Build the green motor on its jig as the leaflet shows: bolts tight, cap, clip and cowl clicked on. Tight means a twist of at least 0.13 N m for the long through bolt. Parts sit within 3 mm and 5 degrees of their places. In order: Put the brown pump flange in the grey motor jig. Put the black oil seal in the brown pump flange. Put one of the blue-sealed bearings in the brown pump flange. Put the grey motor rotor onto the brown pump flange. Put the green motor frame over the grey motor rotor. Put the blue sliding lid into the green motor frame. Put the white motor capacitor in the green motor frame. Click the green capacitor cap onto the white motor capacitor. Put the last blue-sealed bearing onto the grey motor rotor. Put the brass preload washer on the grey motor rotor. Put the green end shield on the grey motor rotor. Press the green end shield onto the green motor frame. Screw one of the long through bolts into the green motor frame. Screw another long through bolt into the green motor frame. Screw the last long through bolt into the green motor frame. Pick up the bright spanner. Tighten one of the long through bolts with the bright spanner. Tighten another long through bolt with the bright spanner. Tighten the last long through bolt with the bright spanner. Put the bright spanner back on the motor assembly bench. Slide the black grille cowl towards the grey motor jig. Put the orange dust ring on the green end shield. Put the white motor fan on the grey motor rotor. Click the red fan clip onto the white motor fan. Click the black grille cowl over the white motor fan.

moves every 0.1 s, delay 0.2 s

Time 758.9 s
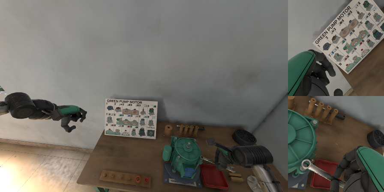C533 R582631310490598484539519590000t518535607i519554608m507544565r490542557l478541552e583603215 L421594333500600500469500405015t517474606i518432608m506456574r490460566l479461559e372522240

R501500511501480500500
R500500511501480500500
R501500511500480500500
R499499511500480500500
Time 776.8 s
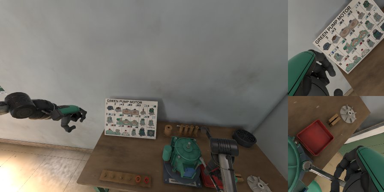C533 R569635299467594490594533502000t517535606i519555608m507544565r490542557l478541553e547609225 L421594333500600500469500405015t517474606i518432608m506456574r490460566l479461559e373522240

hold
R503499501499495500500e510501499
R505499502500491500500e520501498
R507499502500488500500e521501497
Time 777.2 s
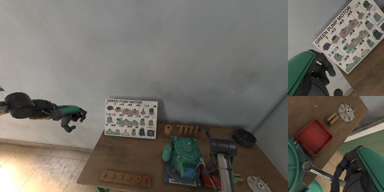C533 R569635299467594489594533503000t517535606i519555608m507544565r490542557l478541553e547609225 L421594333500600500469500405015t517474606i518432608m506456574r490460566l479461559e372522240

R506500502500488501500
R506500502500488501500
R506500503500489500500
R506499503500489500500
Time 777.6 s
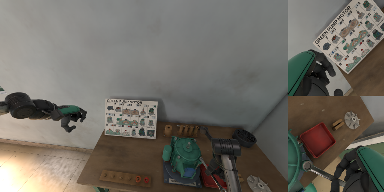C533 R572635300469594485593534517000t517535606i519555608m507544565r490542557l478541553e553610224 L421594333500600500469500405015t517474606i518432608m506456574r490460566l479461559e372522240

R506499503500489500500e518499497
R506499503501489500500e519499497
R506500504500488500500
R506500504500488500500
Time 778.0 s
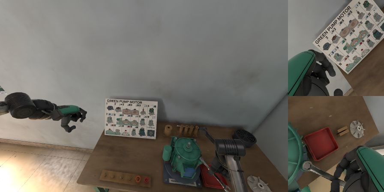C533 R574635301472594480589534531000t517535606i519555608m507544565r490542557l478541553e558610223 L421594333500600500469500405015t517474606i518432608m506456574r490460566l479461559e373522240

R505499504500489500500
R503498502499494499500
R501497501497498498500
R500496501495500496500
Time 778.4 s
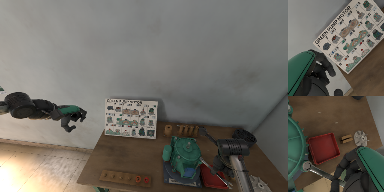C533 R576634302476594475583534545000t518535606i519555608m507544565r490542557l478541553e564609223 L421594333500600500469500405015t517474606i518432608m506456574r490460566l479461559e372521240

R500495502495500496500
R500495502495500496500e481501515
R499495502494500496500e460502517
R497495501493500496500e458501518
